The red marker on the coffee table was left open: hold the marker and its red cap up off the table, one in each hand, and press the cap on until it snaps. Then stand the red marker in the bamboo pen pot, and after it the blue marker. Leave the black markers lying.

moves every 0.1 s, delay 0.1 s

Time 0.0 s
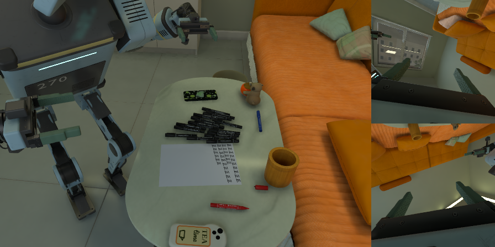C540 R440590369592507539461494592110e335640351 L513599486520507402598507520110e436631557

hold
R502505501498500500500 L501504497501500499500
R505513503494500499494 L504510491503500497495
R510526506487500498500 L508520482507500493500
R514539509480500497496 L511532473511500489492
R518547511475499497500 L513539468514501487500
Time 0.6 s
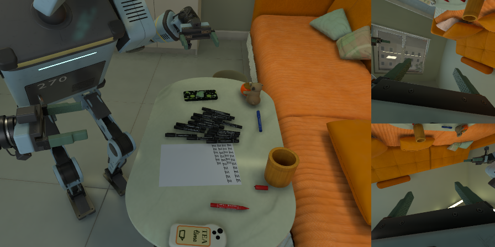C540 R443598371592510538461508592100e335642353 L515606480521513403598498520101e438632557

R520549512473499497496 L515540466515501485496
R521548511473498497500 L516540466516501485500
R521546510473498498495 L515539467516502486496
R522544509472497498500 L515538468516503486500
R522542509472496498496 L516537469516504486496
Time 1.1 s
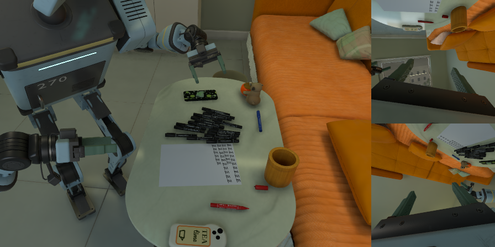C540 R454624377592523533460554574091e337648360 L523627462524533409594467512093e451633557

R522539507473496498500 L515535470516504486500
R522537507473496499495 L515533471516504486496
R523535506473495499500 L516531472516505487500
R523533505473494499496 L516529473516506487496
R523530504473494500500 L515528473517506488500
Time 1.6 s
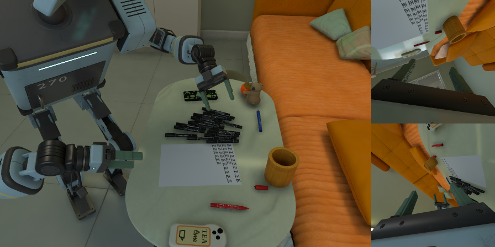C540 R467644380590535525458584534078e344651362 L532645445527552419582443491081e473631554

R524528504474493500496 L515526474517507488496
R525526503474492500500 L515524475516507488500
R525524502473492501495 L515523476516508489496
R525521501474492501500 L515521477516509490500e538493471
R525519501474492502496 L515519477517509490496
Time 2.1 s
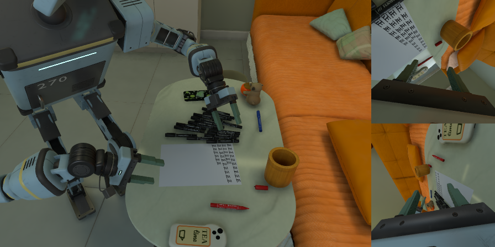C540 R481659382587546517457589482069e357650361 L540659431530568433564434461073e497627543

R525517501474491502500 L514516478517509490500
R526515500474490502495 L515515479516509491496
R527513498475490503500 L514513479516510492500
R527510498475490503496 L513511478516511492496
R527508497475489504500 L514509479517511493500
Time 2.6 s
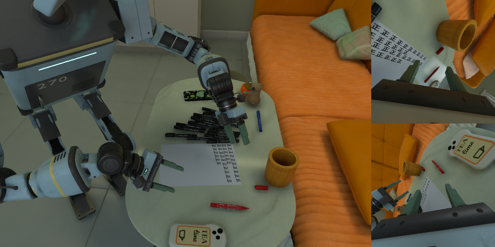C540 R495668382583555508462567436056e374645359 L548667419533581451543441431061e512628523

R528506497475489504496 L513508479517511494496
R529503496476489505500 L513505479516512494500
R529502496476488505497 L513503480516512494496
R528502495478489505500 L514501481517512495500
R526505495481490505500 L514499481517512495497
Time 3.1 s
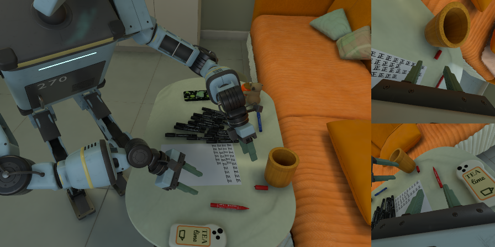C540 R511670380578563498476527407049e393633358 L556670408535589471519463409053e518630501

R525509495484492504500 L513499482516511496500
R523514496488493503497 L512500483515511497497
R520520497491495503500 L512503485514510498500
R518523497494497502500 L511507487512508498500
R513522498 L510514490509506499500
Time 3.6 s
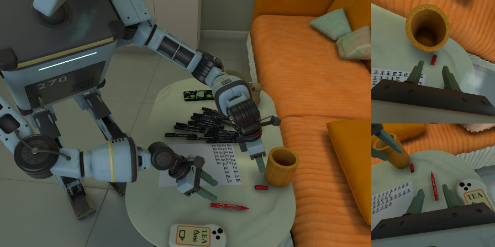C540 R524678378574567492488501401046e409624366 L563671399537593491498491400047e521626479

R508517499 L509521493506505499500
R503510500500500500500 L508525496504503499500
R501503500 L507526497502502500500
L505521499
L502512500
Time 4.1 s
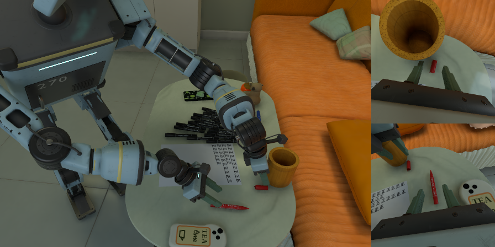C540 R527685378574567492489500401046e413625374 L567683395537593497491500400047e518626469

L501505500
hold
hold
R500501500500500500493 L500501500500500500492
R499505501 L500505499
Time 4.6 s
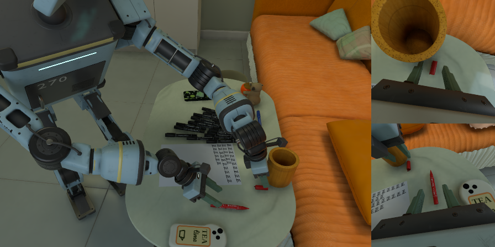C540 R527684378574567492489500401046e413624374 L568685395537593496491500400047e518627468

R498510502500500500491 L499510497500500500489
R497515501 L499515496500501500500
R497519502 L499519496
R498519501 L500518498
R500515501 L500515499
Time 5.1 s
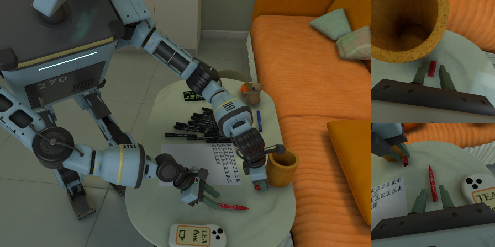C540 R526692379574567492489500401032e413627377 L567693394537593496490500401031e516629466

R500509500 L501510500
R500505500 L500505500
hold
L500502500
hold
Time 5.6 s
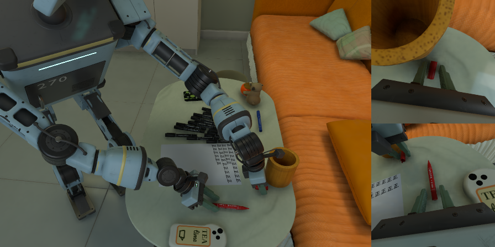C540 R526695379574567492489500401032e415628381 L568696394537593496490500401031e514630464

R500500500500500500468 L500502500500500500469
hold
hold
hold
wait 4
R501495500 L500496502
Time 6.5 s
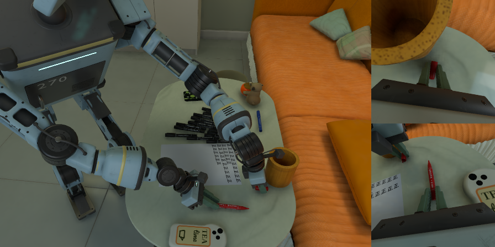C540 R526695379574567492489500401013e415628380 L568696393537593495490499401016e514630464

R500488500 L499490501
R497478500502500500500 L498480497498500500500
R493471500505500500500 L495473495496500501500
R487469501509501500500 L489472491491500503500
R480469502513502501500 L483475486487499505500
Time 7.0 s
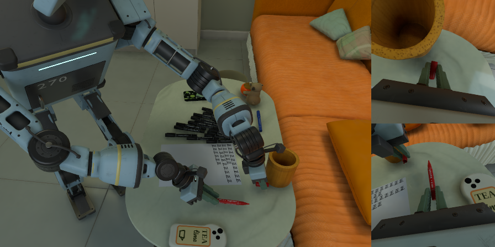C540 R524687379574567494489503401013e411626372 L566688393537593493490497401016e517628467

R472470502519502502500 L477480481482499507500
R466471503524502502500 L472483477478499509500
R461473503527503503500 L467485476476498510500
R460474503528504504500 L465484476476498510500
R466477503525503504500 L466485479479499509500
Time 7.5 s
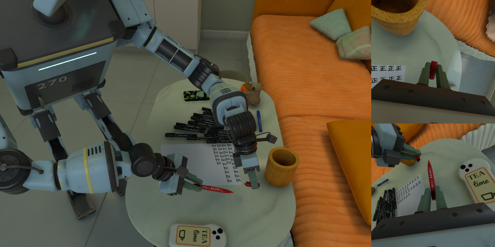C540 R508670380572568515483538409013e395625353 L553677382524589462495462408016e517631477

R476481502521502504500 L468486484483500508500
R488487500517501503500 L471488490487500506500
R497492499512501502500 L475491495491500504500
R502496499507501502500 L484495497496500502500
R505499499 L492498499499500501500
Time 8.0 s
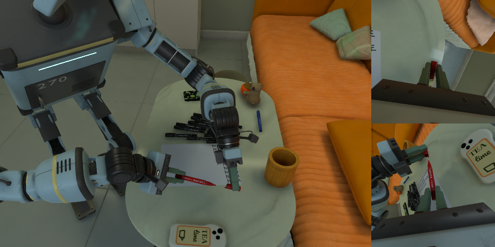C540 R497660380569563536477566429013e384625346 L536670375514577437502436423015e514637485

R504500500501500500500
L499500500
hold
hold
R503502500
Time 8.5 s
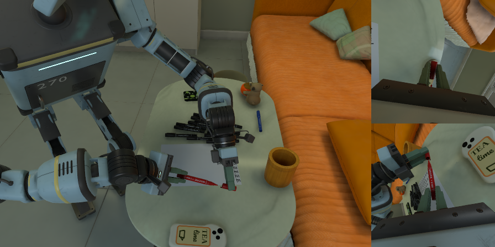C540 R499660380568563537476568431013e385624347 L534669375513576437503436423015e513637485

R507504501500499499500
R510505501500498498500
R511505500500498498500
R511504499500499498500
R510502498500499498500
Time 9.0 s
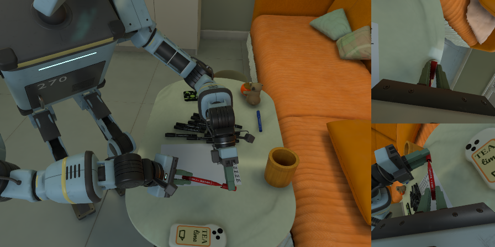C540 R503662380569561539479569430013e389625349 L534669375513576437503436423015e513637485

R506501499
R503501499
R503501500500498499500
R505501499500497498500
R506501499500498498500
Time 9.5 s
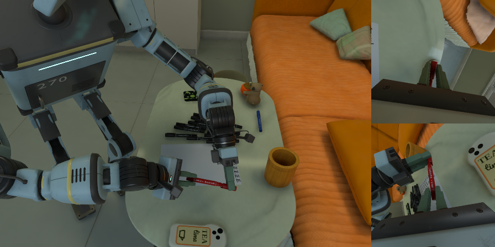C540 R506663379569559541482569430013e391626351 L534669375513576437503436423015e513637485

R505501500
R502502499
R501503497
R500504495
R500505495
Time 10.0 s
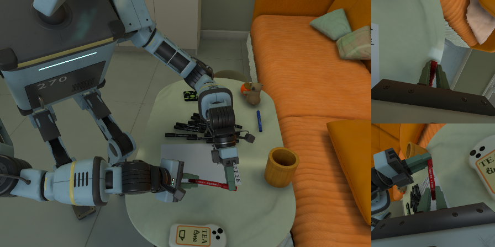C540 R508664379569558542485569430013e393627353 L534670375514576437503436423015e513637485

R502502498500502502500
R503499501500504503500
R504496503499505504500
R504495505499504504500
R503496504500502503500
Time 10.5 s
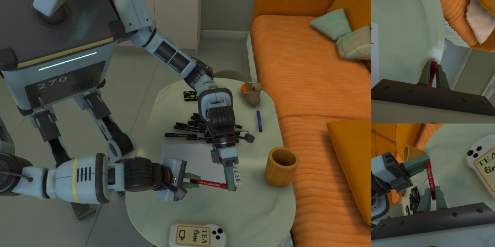C540 R509664379569562538478568430013e394625353 L534669375513576437503436423015e513637485

hold
hold
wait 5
R502500501
R505501500
R506501500
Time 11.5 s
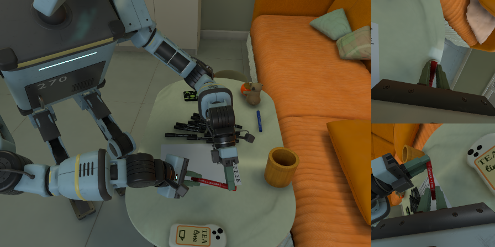C540 R510663379568563537475568431013e396624353 L534669375513576437503436423015e513637485

R506501499
R507501499
R507501498
R507501498
R508501498
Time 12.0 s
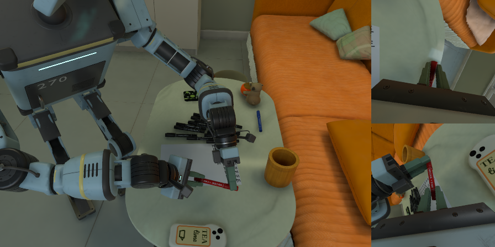C540 R512664379567563539476568431013e398623355 L535670375515576437503436423015e513637485

R508501498
R508501498
R508501498
R508501498
hold
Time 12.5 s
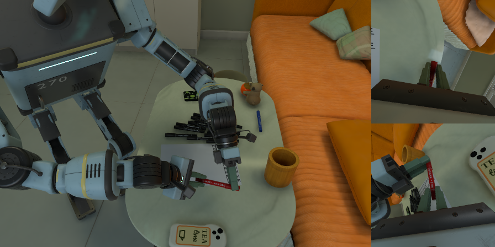C540 R513664379567563539476568431013e400623356 L536670375516576437503436423015e513637485

hold
R508501498
R510501498
hold
hold
hold
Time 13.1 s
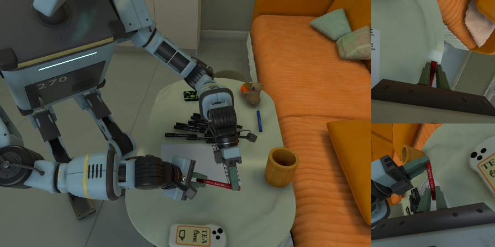C540 R514664379566564539476568431013e401623357 L537670375517576437503436423015e513637485

R503500499
R499499500
R496498501
R496498502
R497498502
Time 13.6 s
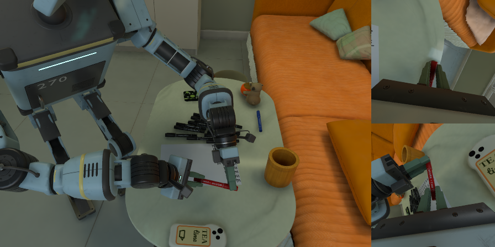C540 R511664379567563538475568430013e398623355 L535669375514576437503436423015e513637485

R497499501
hold
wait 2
R499499501
R498499501
hold
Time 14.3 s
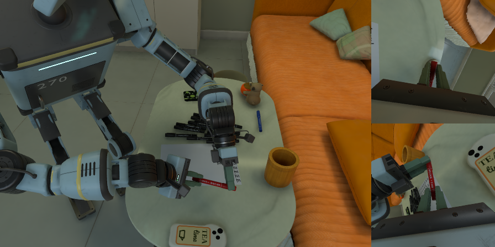C540 R510663379568563537475568431013e396624354 L534669375513576437503436423015e513637485

hold
R499499501500500500523
hold
hold
L500500500
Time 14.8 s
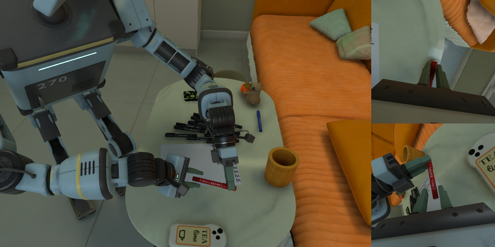C540 R510663380568563537475568431034e396623353 L534669375513576437503436423015e513637485

R499500499
R495497498
R490493496
R482487493 L501500501
R475482491 L505499502502499498500
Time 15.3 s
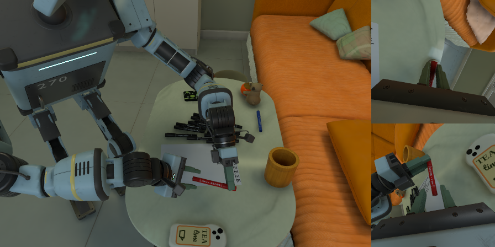C540 R507661378568563537475568431036e394623351 L534669375513576437503436423015e513637485

R475481491 L514498506506496492500
R479484492 L523496511509493486500
R487490495 L531493517513491482500
R494496498 L537489520515490479500
L539485521515489476500
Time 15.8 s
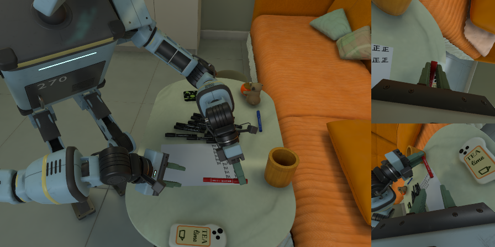C540 R496653375568563537475567430036e383621343 L545667381537579452499448414015e515635484

L537482521515489476500
L532481518513490479500e517472492
R500500500 L527482515510492482500e525456493
Re500497498 L525482516509492483500e523452492
L523481516510492483500e517455488
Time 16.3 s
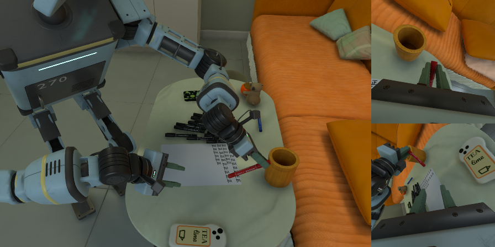C540 R496653375568563537475568431036e383621343 L563658390573565479499470404015e523622479

L523479515510492482500e512458484
L523477515510492481500e508460482
L523474516511492479500e504462479
L524472517511492478500e501466478
L523474517510492479500e498473479
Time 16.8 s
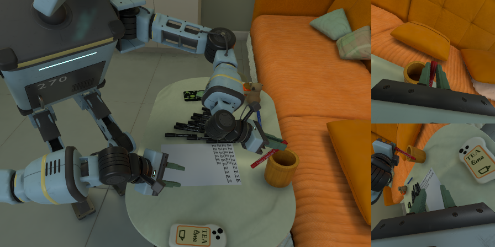C540 R496653375568563537475568430036e383620343 L576645399594535502506488401015e529599471

L523479516508493481500e497481483
L523485515507495485500e497487487
L521491514505496489500e498493492
L516495511503498493500e499496495
L511500507502499496500e499499498
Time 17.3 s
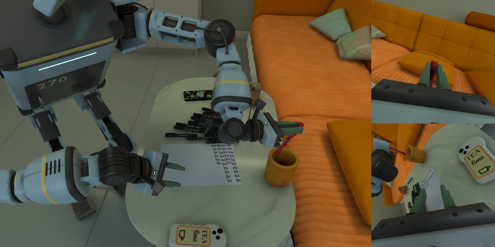C540 R496653375568563537475568431036e383620343 L588636407599505515515497401015e528589462

L506500503
hold
hold
L500507499
L500514498
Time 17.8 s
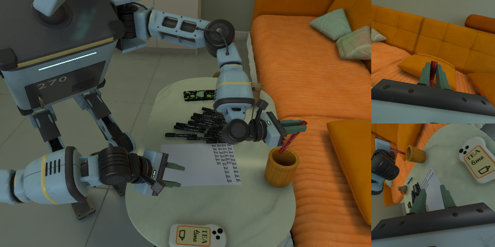C540 R496653375568563537475568430036e383620343 L591636409599503515515498401015e528589462

L500524498501501501500
L500532498
L500538499
L500538499
L500533500
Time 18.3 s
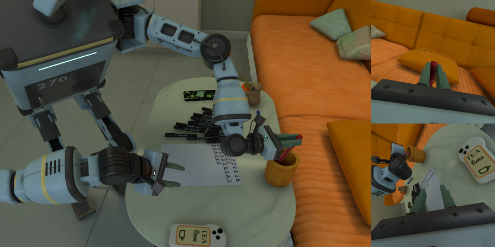C540 R496653375568563537475568430036e383620343 L591652408599503515515499401015e525598457

L499527500
L499519500
L500512500
L501506500
L500503500
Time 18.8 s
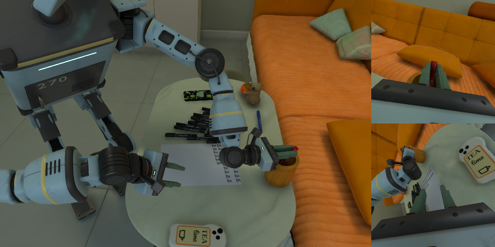C540 R496653375568563537475568430036e383620343 L591663408599503515515499401015e521608453

hold
hold
hold
L500499500500500500514
hold
hold
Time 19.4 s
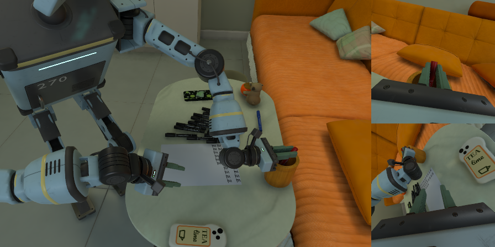C540 R496653375568563537475568430036e383620343 L591664408599504515515499401022e520608453

hold
L499498500
L496494500
L491488500
L487482500499500501500
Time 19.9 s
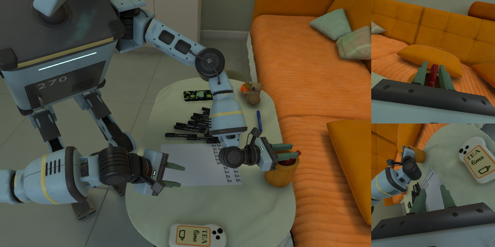C540 R496653375568563537475568431036e383620343 L590662408599504515515499401029e521607454

L487483504496499504500
L491488511493497507500
L496497520490494511503
L501506527486491515500
L504513533484489517500e511489531
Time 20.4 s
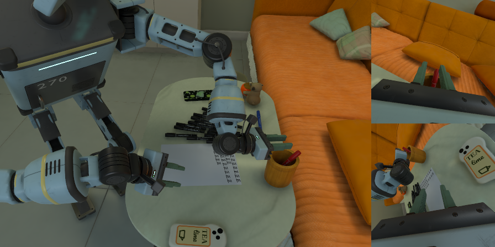C540 R496653375568563537475568431036e383620343 L584656412597516518519491402032e527598462

L505516538484486518500
L503516539484484519505
L501516540485482518500
L500514540486480517500
L499512540488478516500
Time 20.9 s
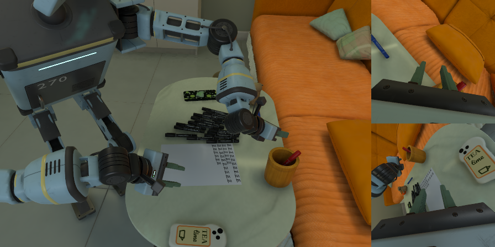C540 R496653375568563537475568431036e383620343 L586664432578553532550475417037e532594480

L497510539490477516504
L495508539492476515500
L494506539495475514500
L493506537497475513500
L493508534498478511504
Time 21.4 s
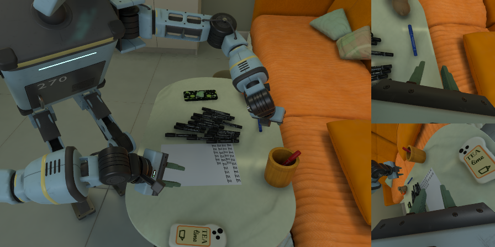C540 R496653375568563537475568430036e383620343 L584669454541578547586483452041e532594492

L494511531500481509500
L496515528501484507500
L497520523502488505500
L499524518501492503500
L500526514501496501500
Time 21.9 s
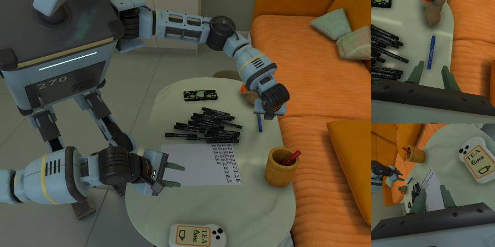C540 R496653375568563537475568430036e383620343 L581676470510582556599498485045e531598493

L500522509
L500514505500500500500
L501506502
hold
hold
